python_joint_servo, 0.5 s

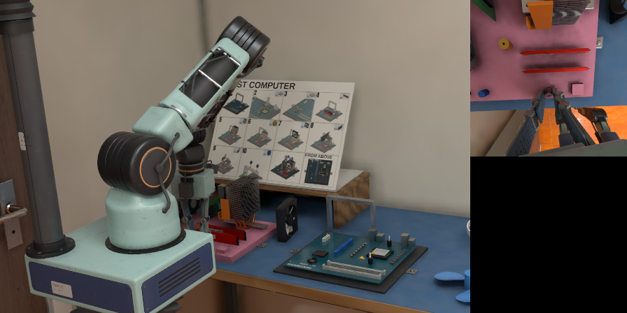R joints 10 59 49 107 117 -47 61, 453 214 24, 0 0 -100, 22 -98 0, 20. Torso joints 388. Base. Camera -940 -894 726, 79 55 -27, 55 -83 -8
arm.servo_j([0.182, 1.031, 0.857, 1.861, 2.050, -0.814, 1.059])
arm.gripper.move(0.020)
torso.move(0.388)
base.move(0.000, 0.000, 0.000)

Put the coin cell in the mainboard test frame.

arm.servo_j([0.199, 1.008, 0.875, 1.871, 2.070, -0.827, 1.049])
arm.gripper.move(0.015)
